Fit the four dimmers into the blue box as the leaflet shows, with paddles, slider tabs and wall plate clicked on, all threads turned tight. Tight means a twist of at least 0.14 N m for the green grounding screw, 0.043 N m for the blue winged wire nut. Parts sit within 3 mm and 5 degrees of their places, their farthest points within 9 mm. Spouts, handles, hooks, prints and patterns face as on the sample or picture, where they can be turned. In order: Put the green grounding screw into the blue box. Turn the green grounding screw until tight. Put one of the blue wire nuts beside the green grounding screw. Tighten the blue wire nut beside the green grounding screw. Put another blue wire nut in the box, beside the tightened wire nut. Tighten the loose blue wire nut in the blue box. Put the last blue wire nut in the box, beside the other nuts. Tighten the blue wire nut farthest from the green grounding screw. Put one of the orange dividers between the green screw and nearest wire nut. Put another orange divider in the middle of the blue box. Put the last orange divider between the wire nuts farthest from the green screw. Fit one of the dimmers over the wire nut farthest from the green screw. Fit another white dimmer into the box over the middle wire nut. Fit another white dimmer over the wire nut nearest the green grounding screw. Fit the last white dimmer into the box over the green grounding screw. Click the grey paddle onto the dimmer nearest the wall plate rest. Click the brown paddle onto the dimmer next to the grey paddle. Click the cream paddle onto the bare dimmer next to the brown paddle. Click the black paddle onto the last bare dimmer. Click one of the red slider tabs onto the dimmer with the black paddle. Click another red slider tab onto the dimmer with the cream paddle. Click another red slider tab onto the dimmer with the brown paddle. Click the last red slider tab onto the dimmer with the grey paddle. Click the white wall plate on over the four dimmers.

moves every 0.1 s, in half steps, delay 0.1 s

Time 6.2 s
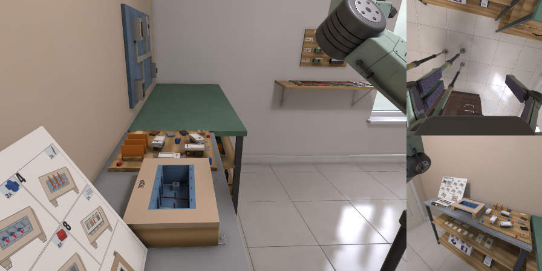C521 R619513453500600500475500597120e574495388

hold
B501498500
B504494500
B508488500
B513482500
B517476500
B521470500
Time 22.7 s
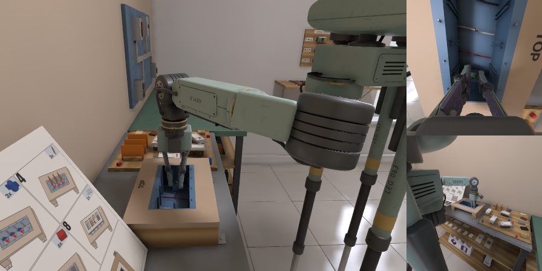C521 R485590400500600500405500468013e546527333

R504500504500372500500
R504500504500388500494
R501498501500470500500
R497500497500564500500
R496500496500616500500
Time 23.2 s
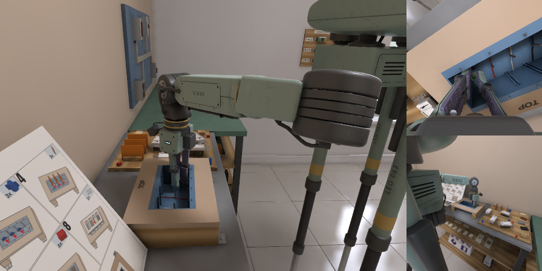C521 R486590401500600500447500415008e547523334

R493500496500628500500
R493500499500628500500
R493500499500628500500
R493500501500628500500
R493500501500628500500
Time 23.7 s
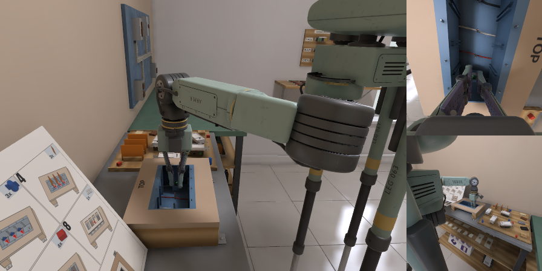C521 R485590400500600500400500510008e545531333

R493500504500628500500
R494500506500626500500e489534500
R496500507500628500500
R497500506501630499500
R499500507501628499500
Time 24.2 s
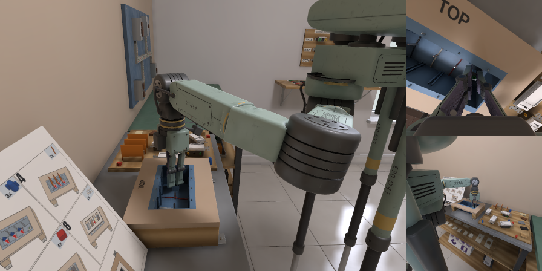C521 R483590401500600499455500589008e542538333

R500500506500618500500
R501500504501578501500
R500500503500532500500
hold
R500500500500500500500
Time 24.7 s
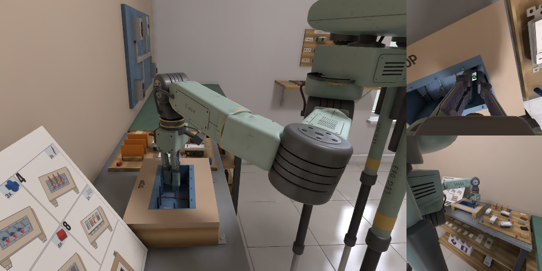C521 R483590402500600500533500594008e541541334

R500500500500490500505
R500500497500450500500
R500500494500404500500
R500500492501378501500
R501500493500372500500
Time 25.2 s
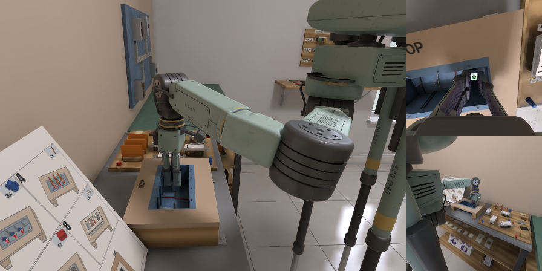C521 R483590401500600500489500599013e542538333

R503500494500374500500
R504500496500374500500
R507500496500372500500
R506500497500370500500
R507500499500372500500e508480500
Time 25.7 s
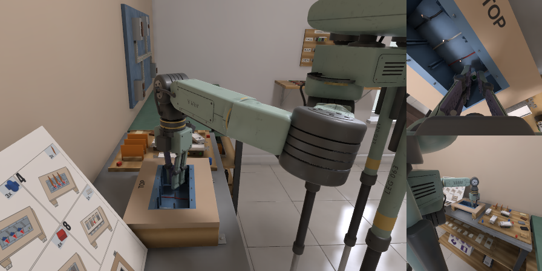C521 R484590400500600500410500544013e544533333

R508500500501372501500
R507500501501372501500
R506500503500370500500
R504500504500374500500
R503500506500390500495
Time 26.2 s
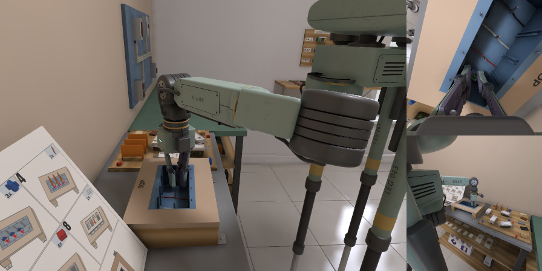C521 R486590400500600500429500429013e547524334

R501500501500472500500
R497498497500564500500
R496500496500618500500
R493500496500630500500
R494500497500628500500
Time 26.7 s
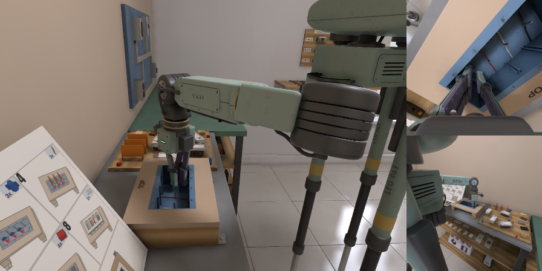C521 R486590400500600500416500445008e546528333

R493500499500628500500
R493500501500626500500
R493500501500628500500
R493500504500630500500
R494500506500626500500
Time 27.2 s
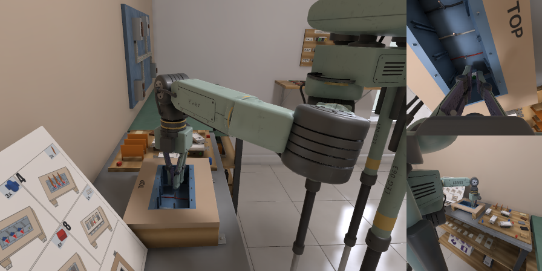C521 R484590400500600500415500552008e544535333

R494500506500626500500
R497500506500626500500
R499500507500630500500
R500500506500620500500
R500500506500580500500
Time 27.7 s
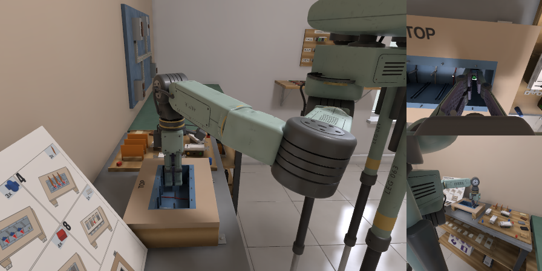C521 R483590402500600500510500600008e541540333

hold
hold
hold
R500500497501450501505e506500497
R500500494501400501500
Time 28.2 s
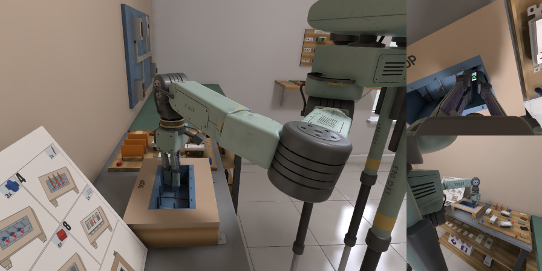C521 R483590402500600499532500595008e541540334

R500500494500374500500
R501500493500372500500
R501500493500372500500
R504500493500372500500
R507500496500372500500
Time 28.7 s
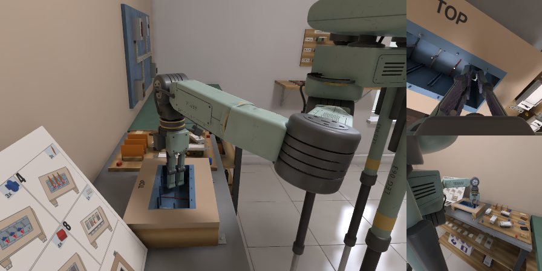C521 R484590400500600500430500571013e544535333

R509500497500372500500
R507498499501372501500
R506500500501372501500e511476500
R507500501500372500500
R506500503500372500500
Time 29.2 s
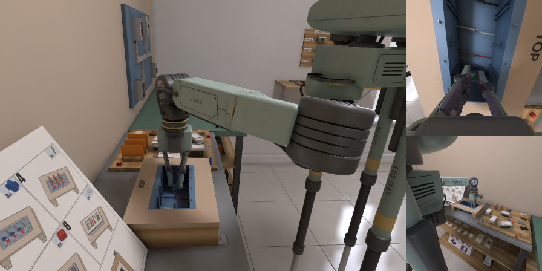C521 R485590400500600500405500468013e546528333

R504498504500372500500
R503500506500388500495
R501500501500472500500
R499500499500564500500
R496500496500618500500
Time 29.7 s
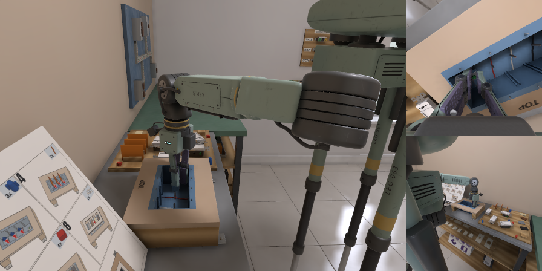C521 R486590401500600500448500415008e547524334

R494500494500630500500
R494500497500628500500
R493500499500626500500
R492500500500626500500
R493500501500628500500
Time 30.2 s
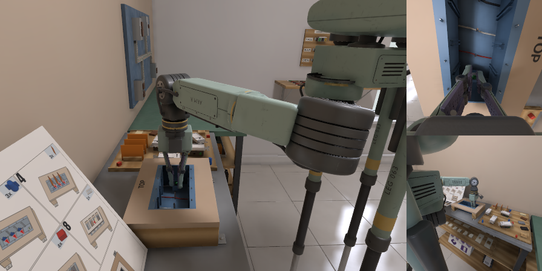C521 R485590400500600500400500509008e545532333

R494500503500628500500e487532501
R494500503500626500500
R494500506500628500500
R496500507500628500500
R499500507500628500500
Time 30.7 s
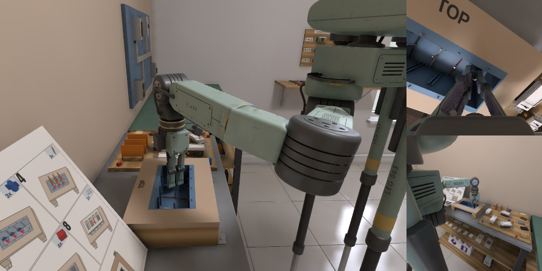C521 R484590401500600500455500589008e543538333

R500500506500620500500
R499500504501576501500
R500500503501530501500
R500500500500506500500
hold
